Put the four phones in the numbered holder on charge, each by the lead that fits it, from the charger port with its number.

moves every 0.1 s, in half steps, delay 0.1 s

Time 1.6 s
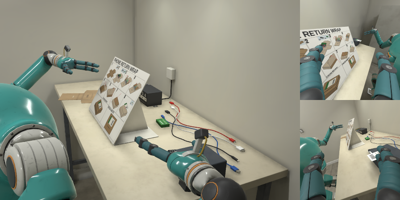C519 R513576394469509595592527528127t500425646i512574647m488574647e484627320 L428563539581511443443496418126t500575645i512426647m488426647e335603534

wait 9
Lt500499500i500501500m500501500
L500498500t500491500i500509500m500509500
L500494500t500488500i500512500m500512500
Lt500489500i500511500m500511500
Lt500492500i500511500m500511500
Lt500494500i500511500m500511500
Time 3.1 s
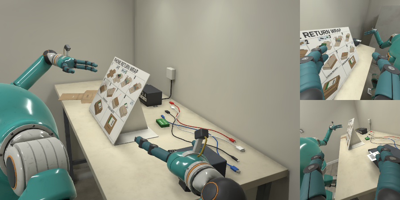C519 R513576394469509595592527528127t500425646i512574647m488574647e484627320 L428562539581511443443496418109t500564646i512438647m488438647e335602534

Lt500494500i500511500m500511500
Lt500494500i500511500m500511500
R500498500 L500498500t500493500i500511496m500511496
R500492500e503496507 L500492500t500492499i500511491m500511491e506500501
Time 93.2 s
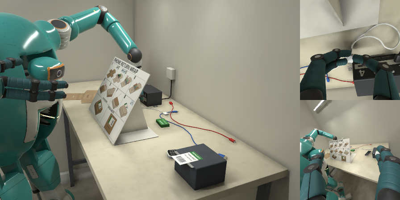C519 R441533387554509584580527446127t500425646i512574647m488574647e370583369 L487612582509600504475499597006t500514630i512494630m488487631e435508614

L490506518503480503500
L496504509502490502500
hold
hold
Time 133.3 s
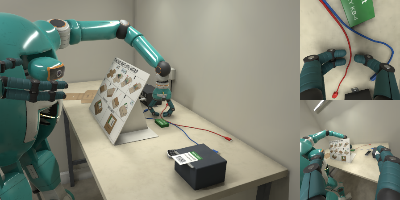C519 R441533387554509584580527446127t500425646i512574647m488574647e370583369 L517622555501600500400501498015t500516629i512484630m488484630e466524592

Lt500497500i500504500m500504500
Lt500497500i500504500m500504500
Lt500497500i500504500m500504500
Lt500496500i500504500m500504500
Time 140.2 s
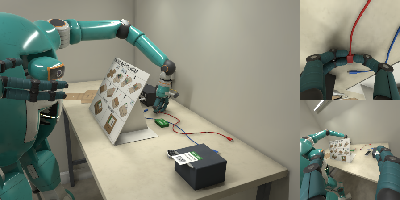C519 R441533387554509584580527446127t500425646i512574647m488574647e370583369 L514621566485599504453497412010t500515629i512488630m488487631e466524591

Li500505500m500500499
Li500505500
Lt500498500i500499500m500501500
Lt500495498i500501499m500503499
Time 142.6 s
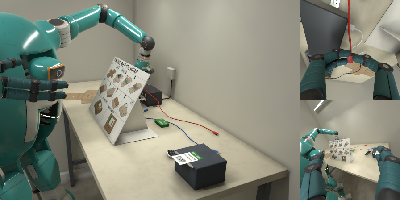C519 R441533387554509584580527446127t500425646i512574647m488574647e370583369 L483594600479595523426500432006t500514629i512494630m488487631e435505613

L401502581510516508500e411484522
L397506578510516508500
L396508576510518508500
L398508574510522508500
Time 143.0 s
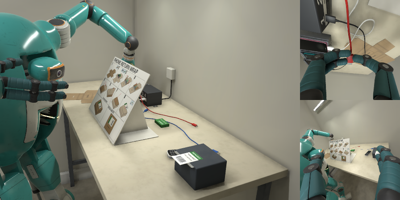C519 R441533387554509584580527446127t500425646i512574647m488574647e370583369 L461595618477592533418500442006t500514629i512494630m488487631e415501618

L422510557505538507500e423480498
L454508535495558505500
L499506506487568501500
L535502479482570500500
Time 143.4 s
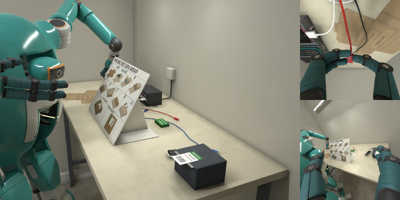C519 R441533387554509584580527446127t500425646i512574647m488574647e370583369 L444597631484590541405498469006t500514629i512494630m488487631e397496618

L554502467477572501500e490500500
L559502464477572501500e496504501
L560504460479572502500e509506504
L561506454481572504500e525508505
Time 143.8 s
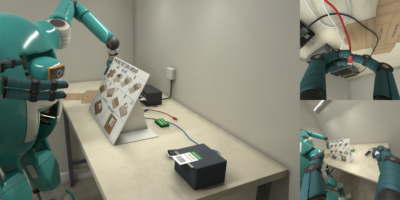C519 R441533387554509584580527446127t500425646i512574647m488574647e370583369 L454598625504595531403497524006t500514629i512494630m488487631e394496617

L565510446482572506500e541512507
L566516443484570509500
L561518444488562510500
L550524449492552509500
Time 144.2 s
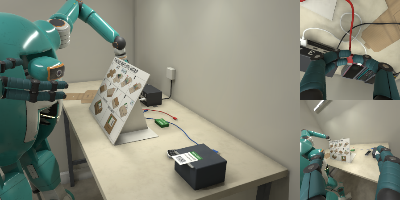C519 R441533387554509584580527446127t500425646i512574647m488574647e370583369 L468600613512598513430499571006t500514629i512494630m488487631e403498618

L533538460496538507500
L519550469500522508500
L511548478505512507500
L506538483505508505500
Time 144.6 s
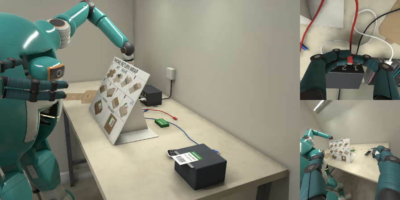C519 R441533387554509584580527446127t500425646i512574647m488574647e370583369 L477608603508599507454497589006t500514629i512494629m488487631e419502618

L502522492
L498506498
hold
hold
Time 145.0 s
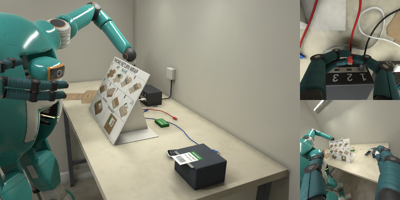C519 R441533387554509584580527446127t500425646i512574647m488574647e370583369 L478613601506599509457494590006t500514629i512494629m488487631e424504617

hold
L507500504498500498500
L513500507499500494500
L515500507499500494500
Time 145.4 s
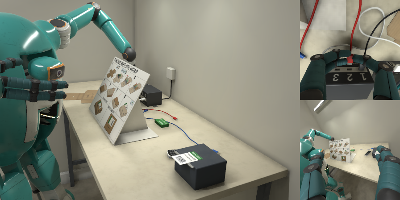C519 R441533387554509584580527446127t500425646i512574647m488574647e370583369 L478613601507599509457495590006t500514629i512494629m488487631e424504617

L515500505
L513502505
L511502504
L507502504
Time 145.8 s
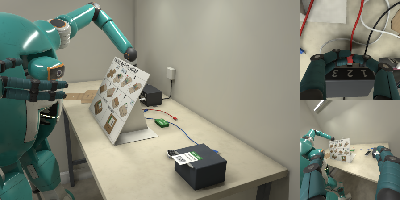C519 R441533387554509584580527446127t500425646i512574647m488574647e370583369 L481613603510599509457496590006t500514629i512494629m488487631e425504617

L503500503
L503500503500500498500
L503502503
L503502503
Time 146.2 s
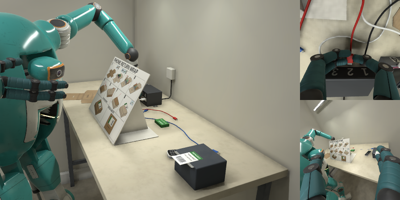C519 R441533387554509584580527446127t500425646i512574647m488574647e370583369 L483613603510599509457496590006t500514629i512494630m488487631e426505617

L505502503
hold
hold
hold
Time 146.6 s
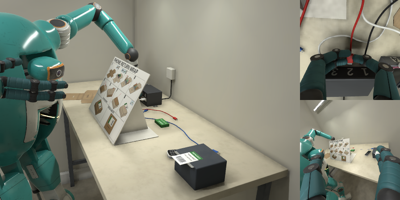C519 R441533387554509584580527446127t500425646i512574647m488574647e370583369 L483614604510599509457496590006t500514629i512494630m488487631e426505616

L505500503505500503500
L507500504509500506500
L509500504507500504500
hold
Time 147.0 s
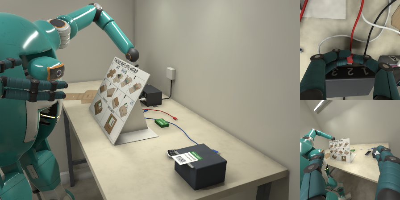C519 R441533387554509584580527446127t500425646i512574647m488574647e370583369 L483614604508599512457493590006t500514629i512494630m488487631e428505616

L509500504492500498500
L509500504482500496500
L509500504488500497500
L509500504498500502500
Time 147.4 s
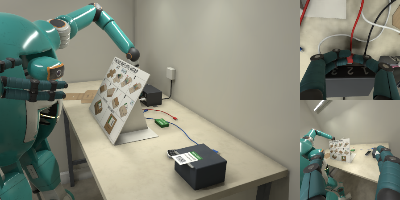C519 R441533387554509584580527446127t500425646i512574647m488574647e370583369 L483613604509599507457497590006t500514629i512494629m488487631e427505616

L512500503501500504500
L516500503
L519500508
L518500510
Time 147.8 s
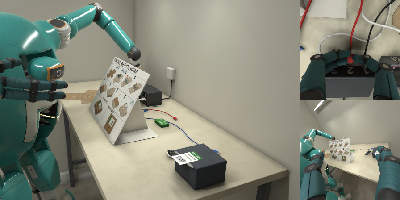C519 R441533387554509584580527446127t500425646i512574647m488574647e370583369 L484613604506600506457497590006t500514629i512494629m488487631e428505616

L521500509
L517502506
hold
hold
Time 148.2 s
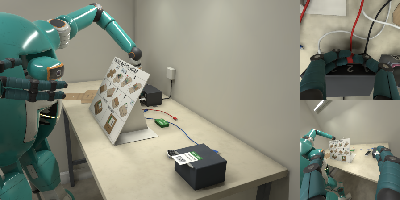C519 R441533387554509584580527446127t500425646i512574647m488574647e370583369 L485613605506600506457497590006t500514629i512494629m488487631e428505616

hold
L509500504
L505500503
L502500500
L500500500
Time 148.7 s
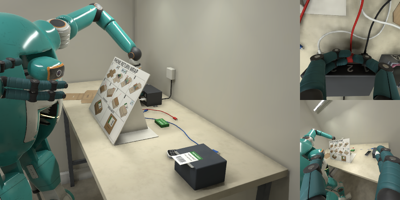C519 R441533387554509584580527446127t500425646i512574647m488574647e370583369 L485613605507600506458497591006t500514629i512494629m488487631e428505616

Lt500495497i500500499m500505497
Lt500500499i500494501m500500498
Lt500504500i500490501m500496499
Li500490501
L500498498m500496500
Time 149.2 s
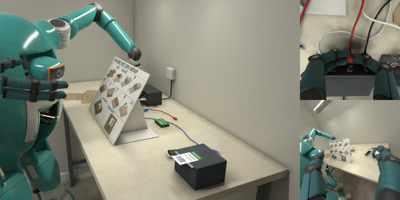C519 R441533387554509584580527446127t500425646i512574647m488574647e370583369 L485613605507600506458497590010t500515629i512489630m488487630e428505616

Lm500496500
Li500499500
L500498500502500500500
L500486500
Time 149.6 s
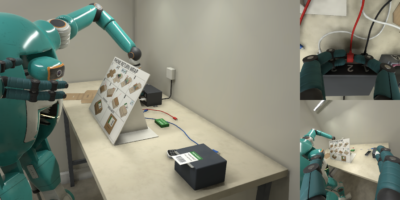C519 R441533387554509584580527446127t500425646i512574647m488574647e370583369 L485613605507600506457497590018t500518629i512483630m488482630e427505616

L498472500t500501500i500499500m500498500
L487460493m500499500
L481454484500504498500m500500501
L500454461500522492500m500501500
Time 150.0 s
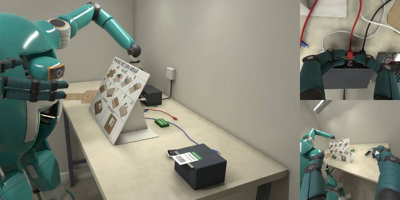C519 R441533387554509584580527446127t500425646i512574647m488574647e370583369 L483607604507600507457497590020t500519629i512482630m488481630e423503617

L524458438499540487500
L550468421499556487500m500501500
L566480414499568487500
L574496414500574492500
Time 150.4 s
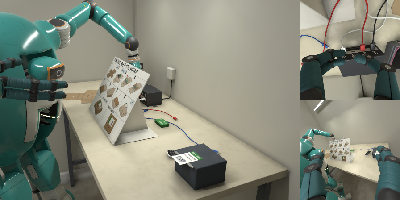C519 R441533387554509584580527446127t500425646i512574647m488574647e370583369 L488598591516599504484499599020t500519629i512482630m488481630e422502617

L579508419498574498500
Re498500500 L580514423500574502500e592522463
L580518423499574504500e594520453
L580524423501574504500
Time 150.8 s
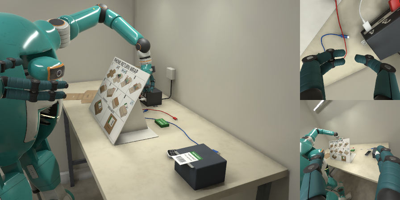C519 R441533387554509584580527446127t500425646i512574647m488574647e370583369 L505599573518598494539499592020t500519629i512482630m488482631e439506611

L580536425503570503500
L571544436502560502500
L560546448502548502500
L548540459504534501500
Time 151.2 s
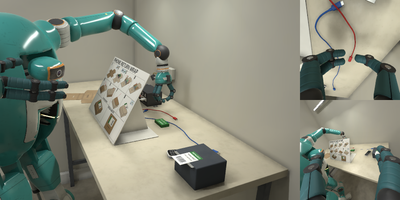C519 R441533387554509584580527446127t500425646i512574647m488574647e370583368 L522606557510599488580500560020t500519629i512482630m488482631e460515597

L535530471504524501500
L517516485502512500500
hold
hold
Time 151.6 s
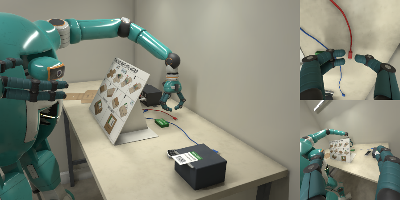C519 R441533387554509584580527446127t500425646i512574647m488574647e370583368 L530612550506599489590500544020t500519629i512482630m488482631e468522588

hold
L506510493495500497500
L509520488491500496500e503510495
L509526488491500496500e506512493
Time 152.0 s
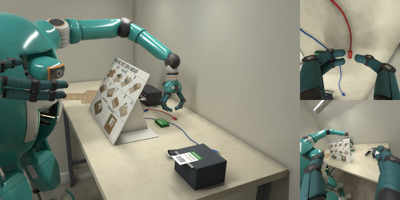C519 R441533387554509584580527446127t500425646i512574647m488574647e370583369 L531613549507599487590499544020t500519629i512482630m488482631e468523588

L507522487493500496500
L504524493
L503518495
L500518498498500500500
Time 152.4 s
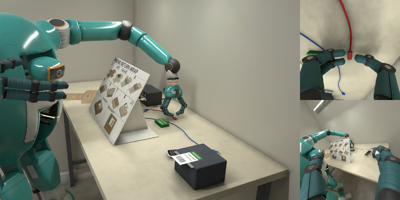C519 R441533387554509584580527446127t500425646i512574647m488574647e370583369 L533618547509598483590499544020t500519629i512482630m488482631e469525586

L500516500
hold
hold
hold
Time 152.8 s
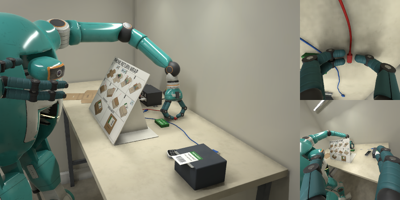C519 R441533387554509584580527446127t500425646i512574647m488574647e370583369 L533621546509598482590500544020t500519629i512482630m488482631e470528586

Li500499501
hold
Li500499502
Lt500496500i500503501m500504500
Lt500495500i500504501m500505500
Li500504501m500505500
Lt500497500i500504501m500505500
Lt500497500i500504501m500505500
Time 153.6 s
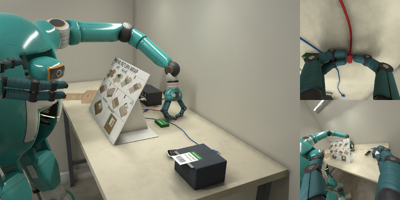C519 R441533387554509584580527446127t500425646i512574647m488574647e370583369 L532621546509598482590500544012t500515629i512486630m488486631e470528586

Lt500497500i500504501m500505500
Lt500499500i500504501m500501500
Lt500502500i500504501
Li500505500m500500499
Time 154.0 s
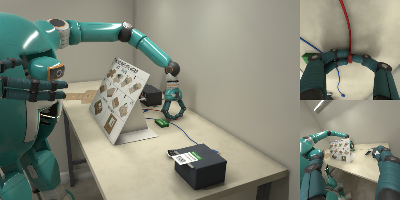C519 R441533387554509584580527446127t500425646i512574647m488574647e370583369 L532621546509598482590500544006t500513630i512490630m488489631e469527586

Li500505500
Li500505500
Li500505500
hold
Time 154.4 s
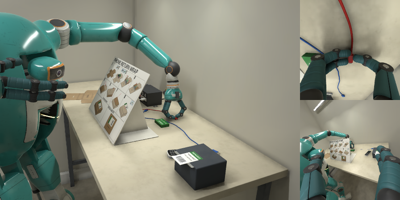C519 R441533387554509584580527446127t500425646i512574647m488574647e370583369 L532621546509598482590500544006t500515630i512495630m488489630e469527586

Lt500498499i500500501
Lt500495498i500501499m500502499
Li500502499m500503499
hold
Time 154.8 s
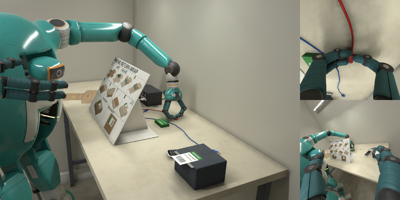C519 R441533387554509584580527446127t500425646i512574647m488574647e370583369 L533621547509598482590500544005t500515629i512496630m488490630e469527586

Lt500496498i500503499
Lt500495498m500503499
Lt500494497i500504498m500504498
hold
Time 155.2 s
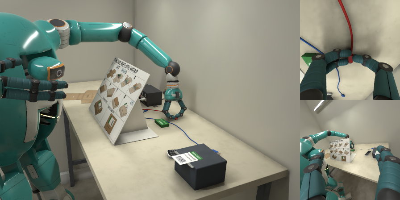C519 R441533387554509584580527446127t500425646i512574647m488574647e370583369 L533621547509598482590500544004t500514630i512495630m488490630e469527586

L500500500
L500490500t500493496i500506497m500505497
L500478500
L500462500
L495452503500498500500
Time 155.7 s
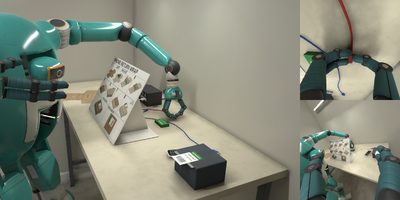C519 R441533387554509584580527446127t500425646i512574647m488574647e370583369 L533619547509598482590500544004t500513630i512496630m488490630e469526587

L482450517500490500500
L465454531498480500500
L446458550498470500500
L431460565498462500500e426450568
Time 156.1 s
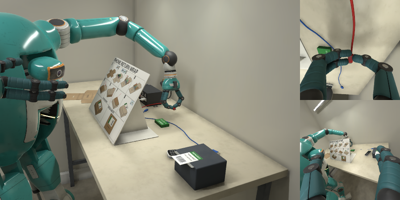C519 R441533387554509584580527446127t500425646i512574647m488574647e370583369 L528608550511598482586499551004t500513630i512496630m488490630e464519593

L420460575498456498500e412448569
L417464580498454498500
L418472585498452498500
L417480589498450500500
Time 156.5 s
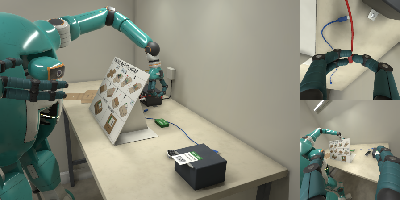C519 R441533387554509584580527446127t500425646i512574647m488574647e370583369 L512600566519597485566499576003t500513630i512496630m488490630e444508609

L419484591498450500500
L423486592498450498500
L425490592500450498500
L424494594500454500500e404480510
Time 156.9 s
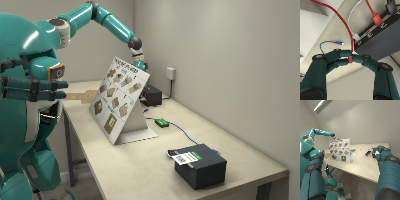C519 R441533387554509584580527446127t500425646i512574647m488574647e370583369 L494596586526596492532500595003t500513630i512496630m488490630e421502617

L427500593500458500500e411486505
L432504590500462500500
L440506579500468500500
L451506567502474500500
